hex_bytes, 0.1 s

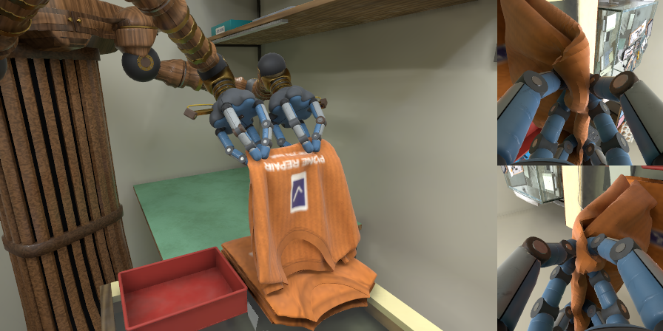R 16 172 671, 38 67 -64, 41 49 77, 10, tips 0 -12 179, 15 1 181, -1 17 181, -11 -3 179. L 138 172 728, 26 67 -70, 86 -49 -16, 10, tips 0 13 179, 17 -3 180, 2 -16 180, -12 2 179. Base. Camera 1377, -1 28 96, 100 3 0

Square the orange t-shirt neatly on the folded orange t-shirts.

7B77B58017EF805807FFF8008008008008008008008008008008008007BA84C802800800800FFF800800800800800800800800800800800800800800800
